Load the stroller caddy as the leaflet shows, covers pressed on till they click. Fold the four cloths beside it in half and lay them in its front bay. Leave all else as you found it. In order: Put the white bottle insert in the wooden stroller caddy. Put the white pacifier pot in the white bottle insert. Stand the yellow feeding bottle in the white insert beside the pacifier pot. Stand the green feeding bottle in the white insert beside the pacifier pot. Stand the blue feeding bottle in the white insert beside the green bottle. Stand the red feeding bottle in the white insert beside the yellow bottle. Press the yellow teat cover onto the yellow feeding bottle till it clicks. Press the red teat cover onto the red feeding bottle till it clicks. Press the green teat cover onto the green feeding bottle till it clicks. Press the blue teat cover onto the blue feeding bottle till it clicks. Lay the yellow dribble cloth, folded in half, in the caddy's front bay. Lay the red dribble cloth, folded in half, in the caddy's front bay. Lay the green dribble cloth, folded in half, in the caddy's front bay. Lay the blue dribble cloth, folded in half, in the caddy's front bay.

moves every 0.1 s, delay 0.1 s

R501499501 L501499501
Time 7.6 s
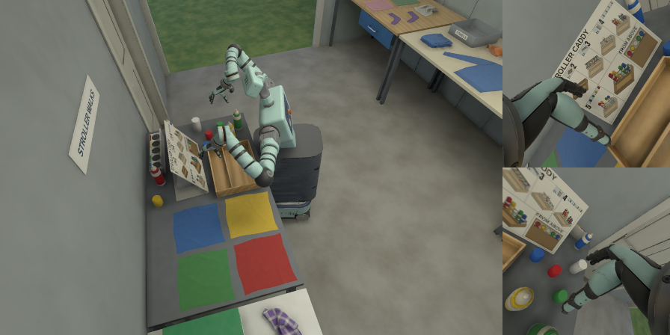C550 R435765603500600500400500504081t513490603i518589604m503590605e461724678 L429776501500600500600500496080t513510603i518411604m503410605e499771459

B499498501
B497492505
B494484510
B490476514
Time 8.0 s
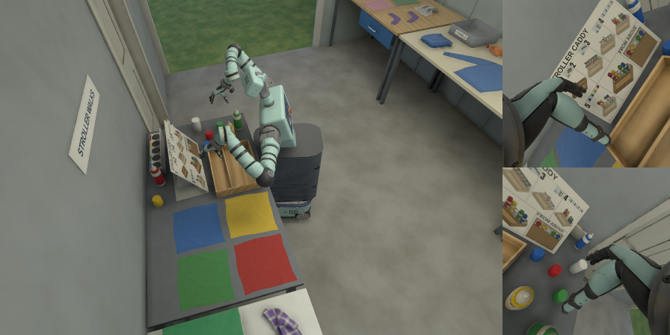C550 R436765603500600500400500503081t513490603i518589604m503590605e461724679 L431777502500600500600500497080t513510603i518411604m503410605e501771461

B487468518
B485461523
B483455527
B481449530
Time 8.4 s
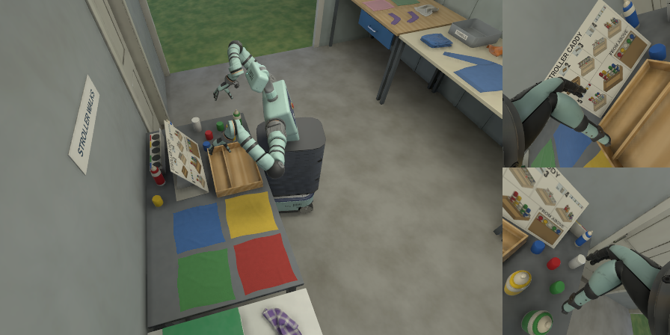C550 R443764614500600500400500495081t513490603i518589604m503590605e462724692 L446776513500600500600500505080t513510603i518411604m503410605e519771477

B479444532
B478441534
B477439536
B476437537
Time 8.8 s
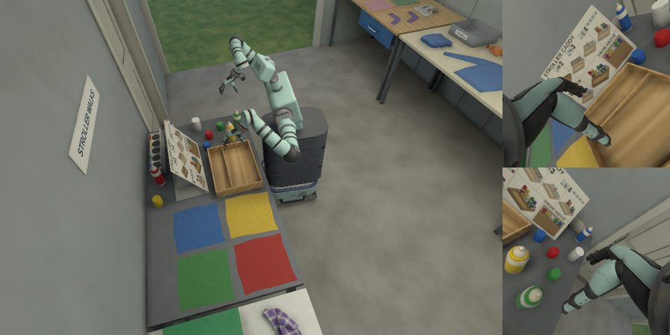C550 R451765631501600500401501485081t513490603i518589604m503590605e462724708 L464776530500600500599500515080t513510603i518411604m503410605e542772502

B476437537
B476437537
B477438537
L500499502 B478440535
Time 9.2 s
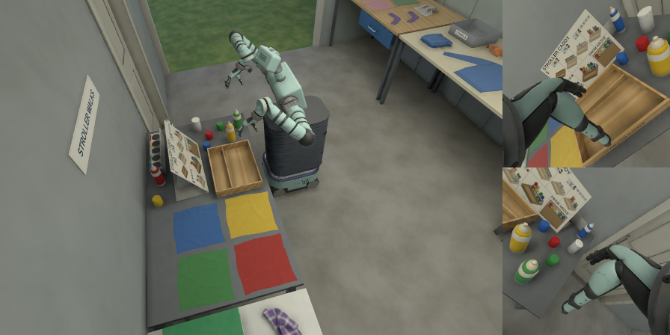C550 R459764649500600500404500474081t513490603i518589604m503590605e460724727 L483776550500600500596500526080t513510603i518411604m503410605e563772531

B479444533
B480449530
L501500499 B482454527
B485460523
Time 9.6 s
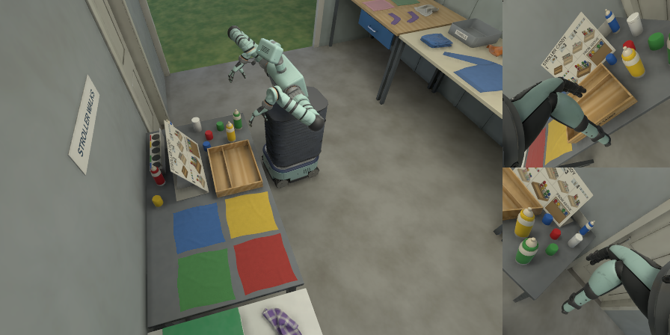C550 R463764664500600500407500464081t513490603i518589604m503590605e457724742 L497776569500600500593500536080t513510603i518411604m503410605e578772557

B488468519
B490475515
B493482511
B496490506
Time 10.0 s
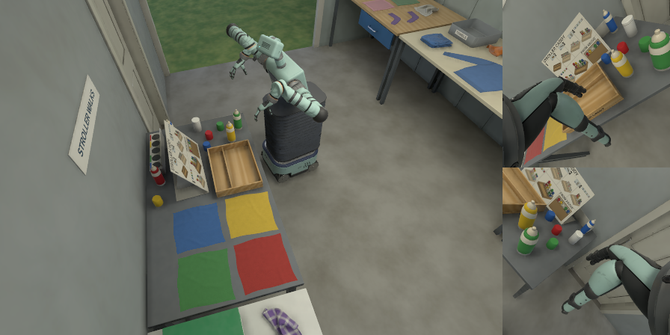C550 R464765672500600500408500460081t513490603i518589604m503590605e454724750 L503776579500600500592500540080t513510603i518411604m503410605e585772571

hold
R501500499
hold
hold
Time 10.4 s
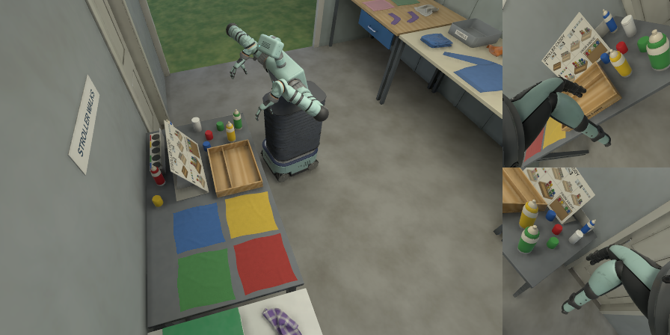C550 R464765672500600500409500460081t513490603i518589604m503590605e454724750 L503776579500600500592500540080t513510603i518411604m503410605e585772572

hold
B500499502
B502495507
B504489514
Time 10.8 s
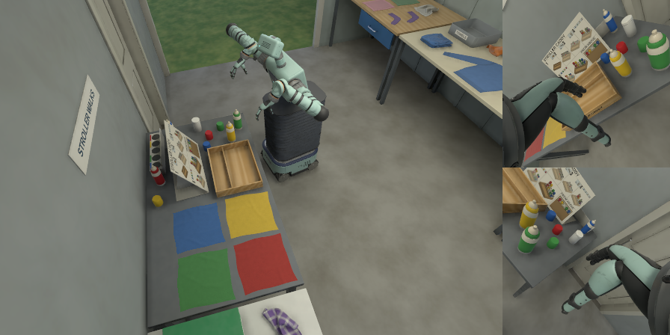C550 R464764672500600500409500459081t513490603i518589604m503590605e453724750 L504776579500600500591500541080t513510603i518411604m503410605e586772573

B506483522
B509478530
B511472537
B513467544
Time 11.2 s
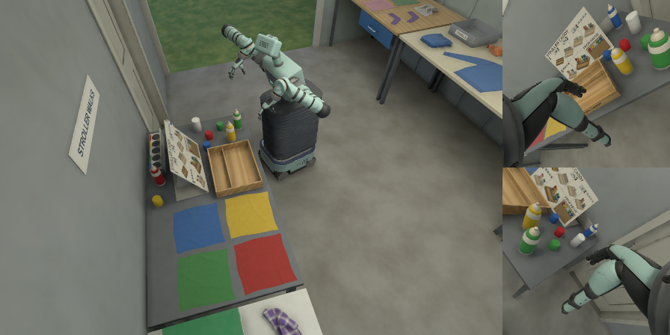C550 R461764671500600500412500452081t513490603i518589604m503590605e446724748 L507776581500600500588500548080t513510603i518411604m503410605e589772579

B515462551
B517458557
B519454563
B521451568
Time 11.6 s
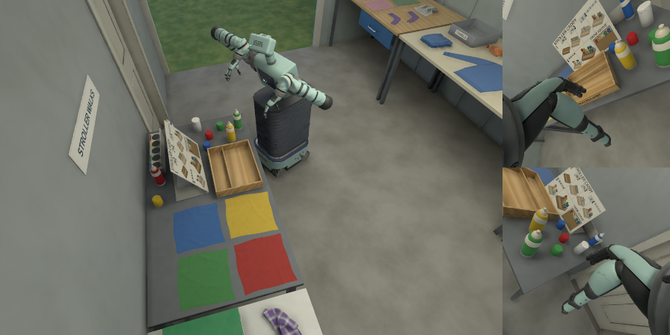C550 R454764668500600500421500438081t513490603i518589604m503590605e428724742 L515776587500600500579500562080t513510603i518411604m503410605e595772598

B522447572
B523445575
B524443577
B525442579
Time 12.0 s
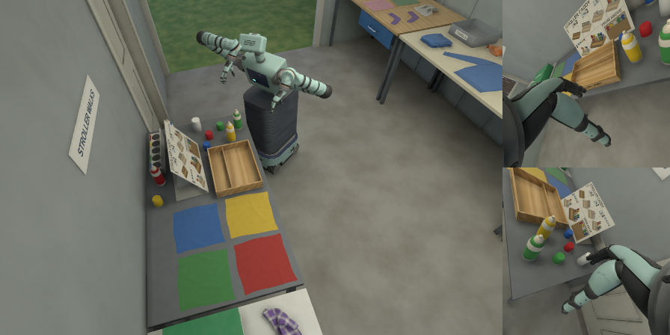C550 R445764662500600500440500420081t513490603i518589604m503590605e398724724 L524776599500600500560500580080t513510603i518411604m503410605e599772632

B526441580
B526441581
B525442580
B525442579
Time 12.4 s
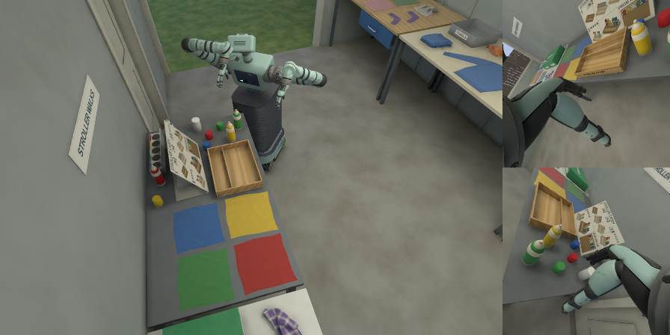C550 R437765653500600500461500408081t513490603i518589604m503590605e377724702 L530776612500600500539500592080t513510603i518411604m503410605e595772663

B524444577
B523446573
B522449570
B520452565
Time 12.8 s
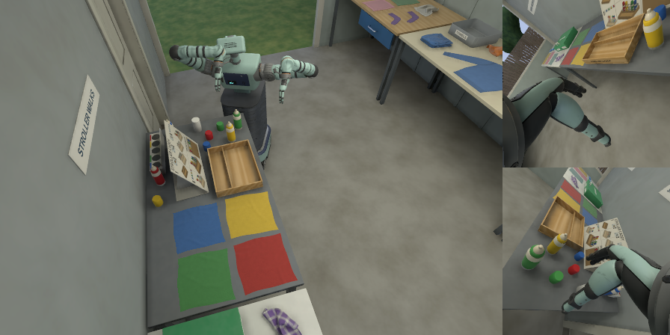C550 R433765643500600500484500401081t513490603i518589604m503590605e363724677 L533776624500600500516500599080t513510603i518411604m503410605e584772689

B518456560
B516460555
B514464548
B512469541
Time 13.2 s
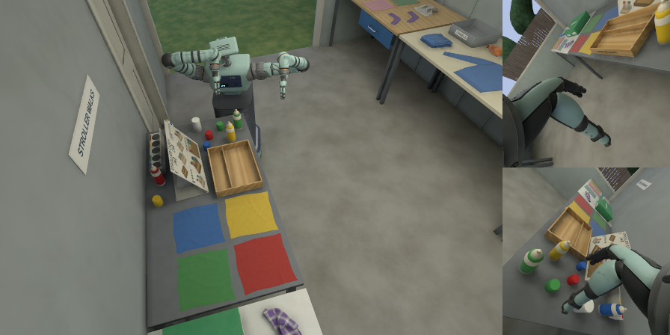C550 R431765636500600500501500400081t513490603i518589604m503590605e356724657 L533776634500600500499500600080t513510603i518411604m503410605e572772707

B510474535
B508480527
B505486519
B503492511
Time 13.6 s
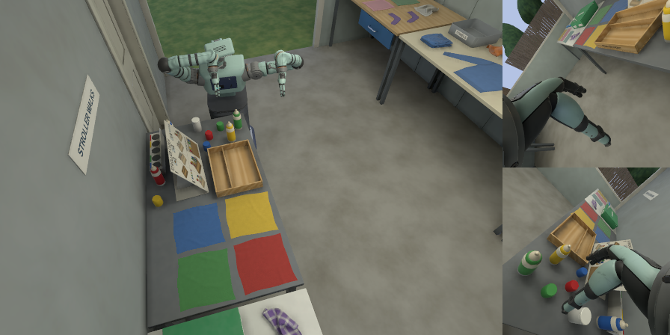C550 R431765631500600500510500400081t513490603i518589604m503590605e354724646 L532776639500600500490500600080t513510603i518411604m503410605e565772715

hold
hold
hold
R499497501 L499497501
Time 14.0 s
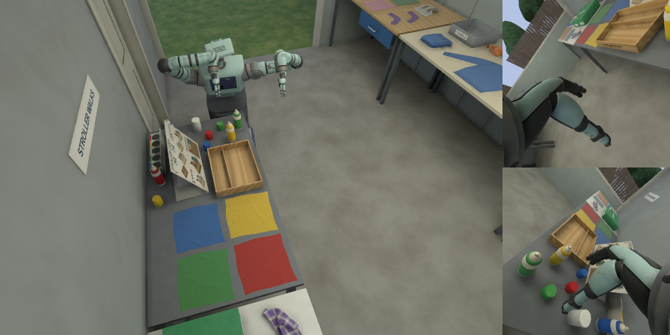C550 R431765631500600500510500401081t513490603i518589604m503590605e354724645 L532776640500600500490500599080t513510603i518411604m503410605e564772715

R498493502e499492504 L498492502e499492502
R499488503e499486507 L499488503499500500500e499485506
R499484504499500500500e499481508 L499484503e499478508
R499482503e499478508 L499481503e498473507
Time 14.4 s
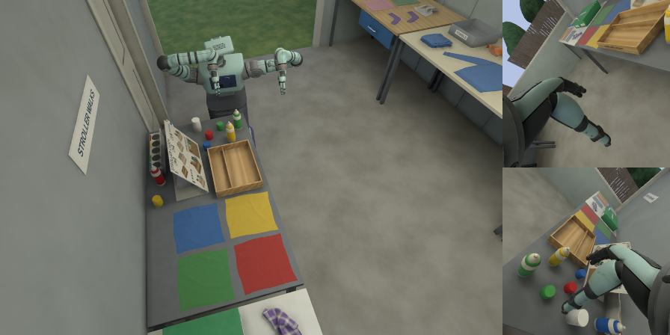C550 R431760632500600500510500401081t513490603i518589604m503590605e354721647 L532772640500600499490501599080t513510603i518411604m503410605e564768717

R499478501e499475509 L499477502e498469508
R499474501e499474510 L499474501e497467507
R499475501e499475510 L499474501e497467507
R499477501e499477509 L499476501e497468508
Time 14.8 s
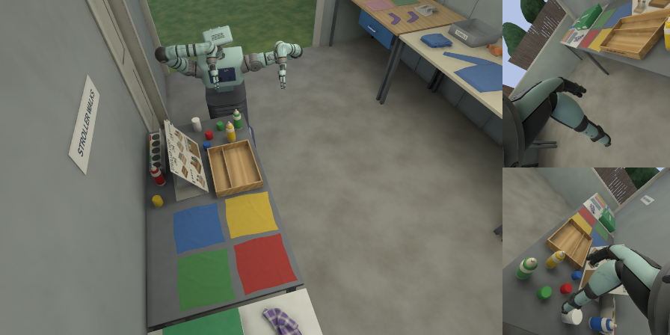C550 R431748632500600500510500401081t513490603i518589604m503590605e354707653 L532760641500600499490501599080t513510603i518411604m503410605e563751721

R499480501e499479507 L500481501e497472507
R500481501e499479507 L499481501e498473507
R500482500e499480506 L499481501e498473507
R499481500e499480506 L499480501e497472507
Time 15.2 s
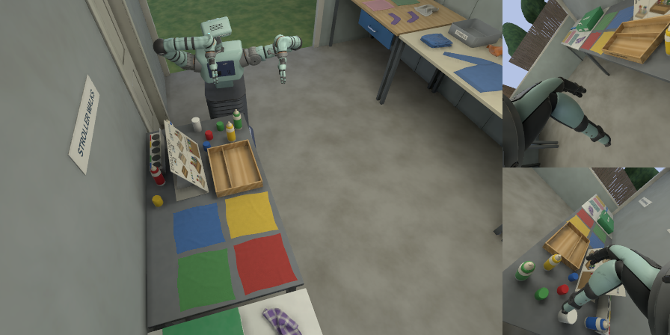C550 R431740632500600500510500401081t513490603i518589604m503590605e354699656 L532752641500600499490501599080t513510603i518411604m503410605e562741723

R499481501e499480506 L499481501e497472506
R499482501e499480506 L499482501e497472506
R499482501e499480506 L499482501e497472506
R499480501e499480506 L500480501e497472506
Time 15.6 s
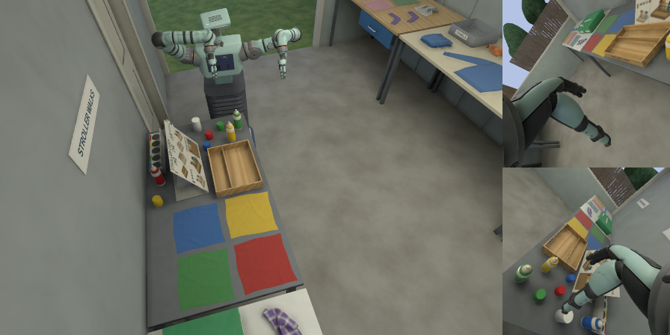C550 R431732632500600500510500401081t513490603i518589604m503590605e354690659 L532744640500600499490501599080t513510603i518411604m503410605e560728726

R499481501e499480505 L499480500e497471505
R499480501e500479505 L499480500e496470506
R499481500e500479505 L499480501e496470506
R499481501e500479505 L499480501e496470506
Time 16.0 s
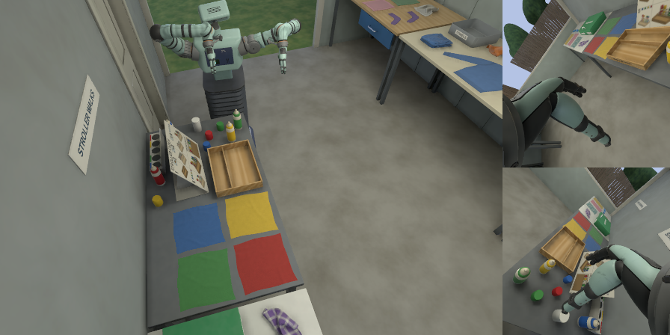C550 R431722632500600500510500401081t513490603i518589604m503590605e354679662 L532734640500600499490501599080t513510603i518411604m503410605e558711729

R499480501e500480505 L499480501e495469505
R499481500e500480504 L500481501e495470505
R499480500e500480504 L500480500e495469504
R499479500e500479504 L499479500e494468504
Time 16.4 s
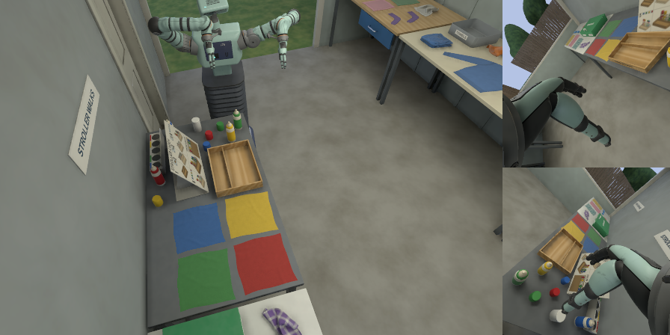C550 R431713632500600500510500401081t513490603i518589604m503590605e354670664 L532725640500600499490501599080t513510603i518411604m503410605e556697731

R499481501e500479504 L499480501e494469504
R499482501e500480504 L499481501e494469504
R500482500e500480503 L499482500e494470503
R500482500e501480502 L499482500e494470502
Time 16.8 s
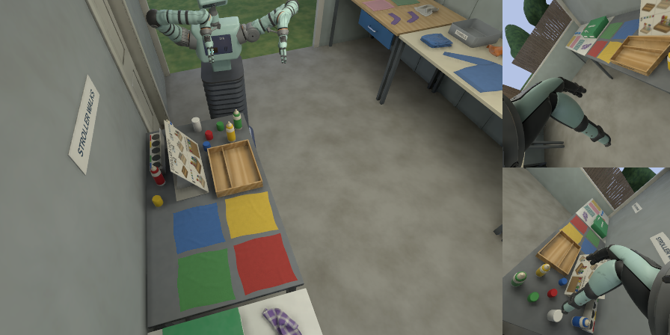C550 R431705632500600500510500401081t513490603i518589604m503590605e354660665 L532717640500600499490501599080t513510603i518411604m503410605e553683733

R499484500e500481501 L499484500e495470502
R499489500e500483501 L499488500e496474502
R499493500e500489501 L499492500e496483501
R499497500501500500500e500496501 Le497492500
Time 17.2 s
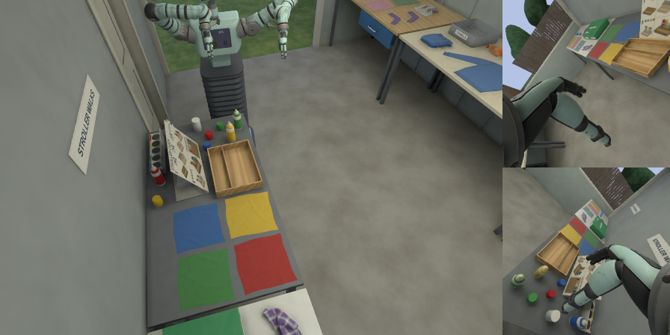C550 R431700631500600500510500401081t513490603i518589604m503590605e354654666 L532711640500600499490501599080t513510603i518411604m503410605e552674734

hold
hold
hold
hold
hold
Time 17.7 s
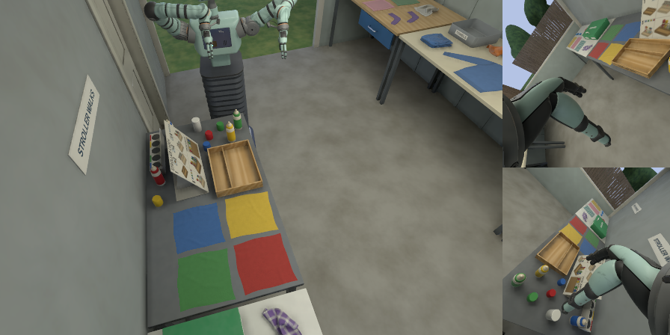C550 R431700631500600501510501401081t513490603i518589604m503590605e354653666 L532711639500600499490501599080t513510603i518411604m503410605e551672734

R499499502500500499500
R500501503503501497500
R502504505506502495500e497503498
R504506507510502492500e496503499
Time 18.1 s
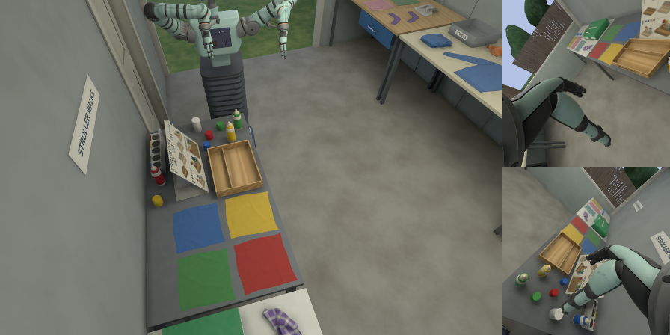C550 R432700632503600504509503400081t513490603i518589604m503590605e354654665 L532711640500600499490501599080t513510603i518411604m503410605e551672734

R506508509514503489500e494505498
R507508511517506486500e492507496
R509506512521508482500e490508496
R512502513525510479500e488509496
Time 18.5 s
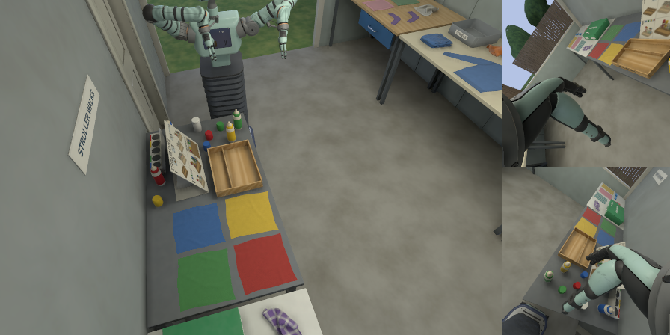C550 R437704637527592529504528404081t513490603i518589604m503590605e350657664 L532711640500600499490501599080t513510603i518411604m503410605e551672734

R514498513528513477500e488511495
R515491511531516474500e486513495
R516484506534519472500e484514495
R515476497538523470500e484515496
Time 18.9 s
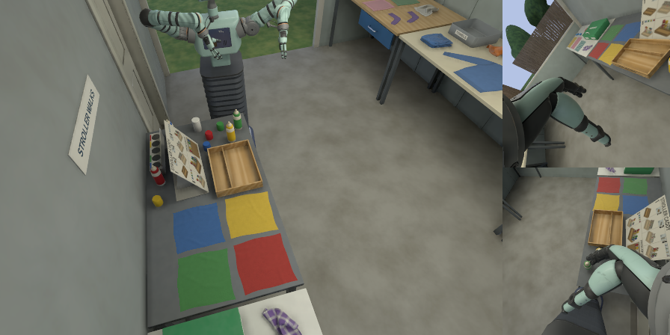C550 R445699642567553551503567426081t513490603i518589604m503590605e344662662 L532711640500600499490501599080t513510603i518411604m503410605e551672734

R512469486541527469500e483515497
R505465473544531468500e481518497
R497464460547534468500e480518498
R486468446549536468500e480519499
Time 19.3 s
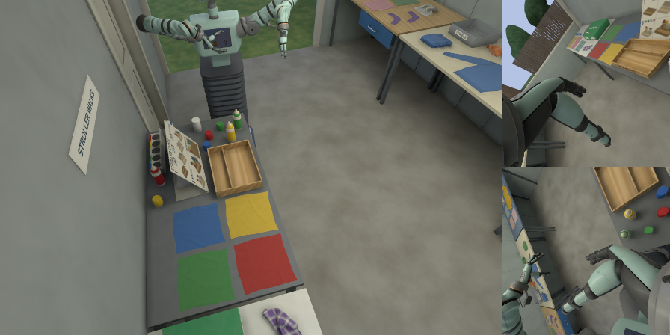C550 R449682630596484523521595478081t513490603i518589604m503590605e337669661 L532711639500600499490501599080t513510603i518411604m503410605e551672734

R473476434551538468500e480519501
R460488427552539469500e481518502
R448502424553540470500e481517503
R437517426554541471500
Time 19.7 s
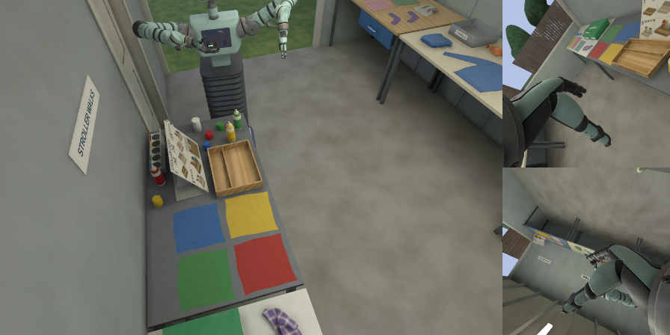C550 R431676596568455442566572521081t513490603i518589604m503590605e329676662 L532711639500600499490501599080t513510603i518411604m503410605e551672734

R423528432554542469500
R409532442554545466500
R401536457553546464500e478508516
R402540475550545464500
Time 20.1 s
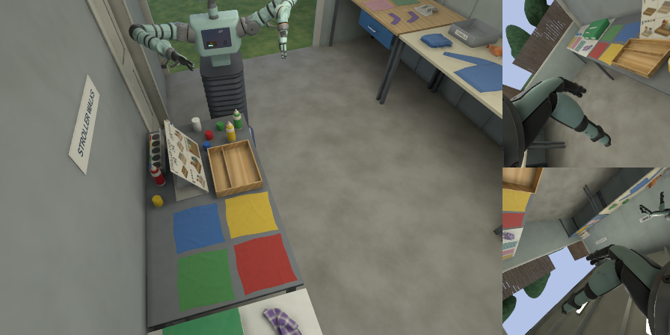C550 R390691569498507400599512499081t513490603i518589604m503590605e320681667 L532711639500600499490501599080t513510603i518411604m503410605e551672734

R410543492546543465500
R422543506541541466500
R434540516537538469500e485506515
R445535523533534472500e487505514
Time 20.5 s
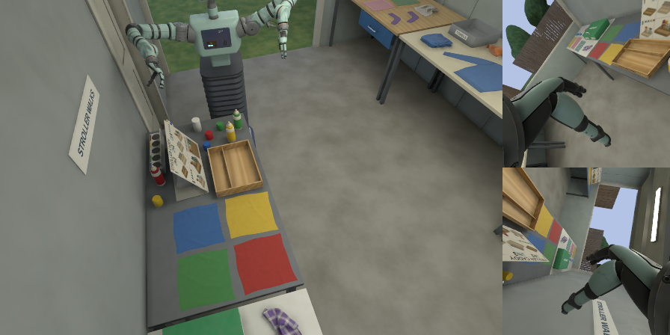C550 R354713572469573439577482438081t513490603i518589604m503590605e312683675 L532711640500600499490501599080t513510603i518411604m503410605e551672734

R456529527529530475500e489503514
R466523527525527479500e491503512
R475517525521523483500
R482513521517518486500
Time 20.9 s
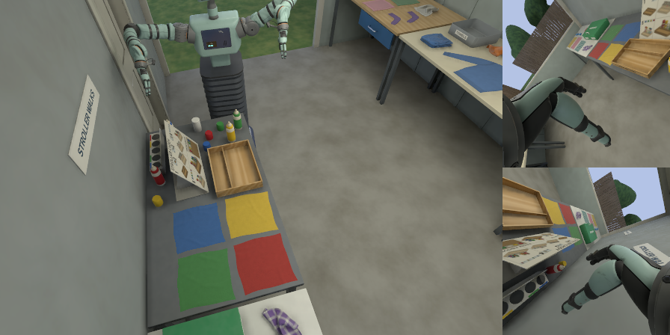C550 R340724584480596479543489410081t513490603i518589604m503590605e309685680 L532711640500600499490501599080t513510603i518411604m503410605e551672734

R487509517513513489500
R492505512509509493500
R495503507505505497500
hold
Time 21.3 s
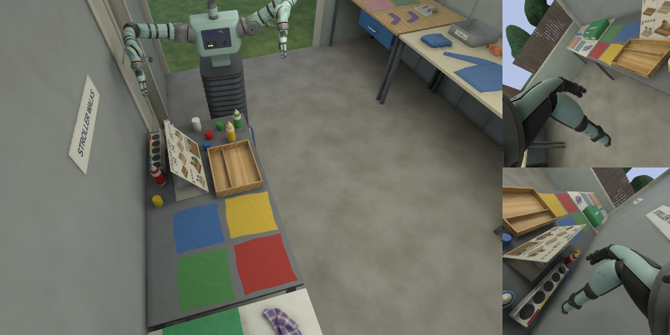C550 R335728591493600498524500403081t513490603i518589604m503590605e307685683 L532711640500600499490501599080t513510603i518411604m503410605e551672734

R500500501500500500500
hold
R500499501
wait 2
R500502501e499506499 L500502501501500500500
R500508500e497517498 L500508501e497503500
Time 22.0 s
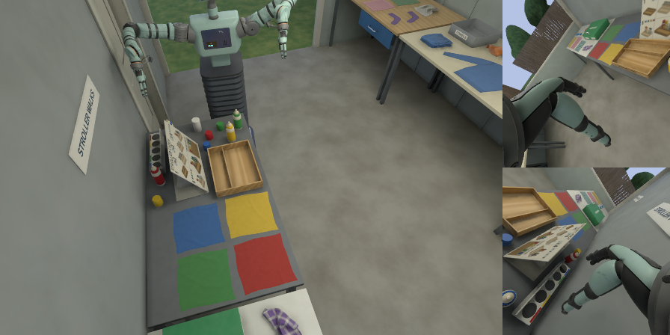C550 R335728591493600498524500403081t513490603i518589604m503590605e307686683 L532711640500600499490501599080t513510603i518411604m503410605e551672734

R500516500e497526497 L500516500e498511500
R499523500e497530498 L500522500e499518500
R500526500e497531498 L500526500e500522499
R501524500500500500500e498529498 L500524500e502524499
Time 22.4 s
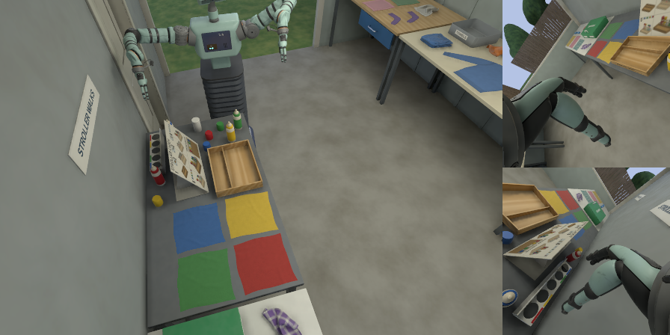C550 R335737591493600498524500403081t513490603i518589604m503590605e305698682 L532720639500600500490500599080t513510603i518411604m503410605e550679733

R500520501e498526498 L501520500e502524499
R500519501e498526498 L501519501e502524499
R500520501e498526498 L500520501e503525499
R500519501e498524499 L499519501e503524499
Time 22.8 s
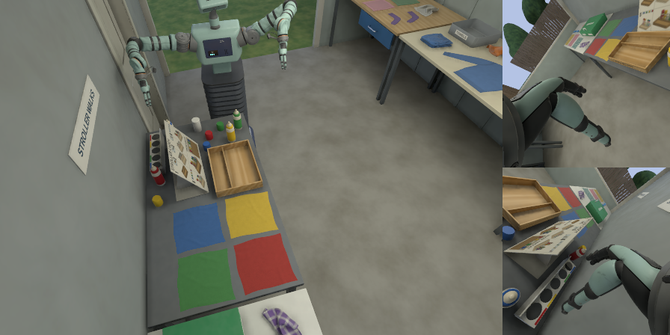C550 R335747591493600499524500403081t513490603i518589604m503590605e304710681 L532730639500600500490500599080t513510603i518411604m503410605e552690733

R500518501e498523499 L499518502e501521499
R499516502e498523499 L500517502e498517501
R500512502e498523499 L500513502e494513502
R500506502e499517499 L500505502e494506503
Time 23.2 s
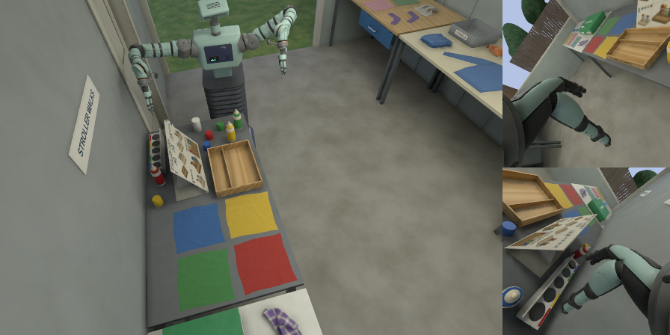C550 R335755591493600499524500403081t513490603i518589604m503590605e303721681 L532738639500600500490500599080t513510603i518411604m503410605e551698733

Re499507500 L500500502
R499498502
hold
hold
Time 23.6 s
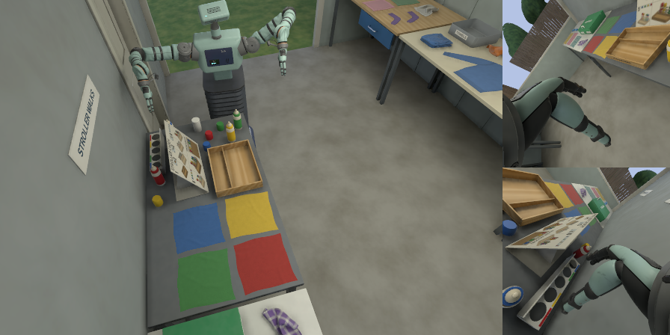C550 R335755591493600498524500403081t513490603i518589604m503590605e303722681 L532738640500600500490500599080t513510603i518411604m503410605e550698734

R500503499
R497510492
R493517486 L500500501
R492520484500500499500
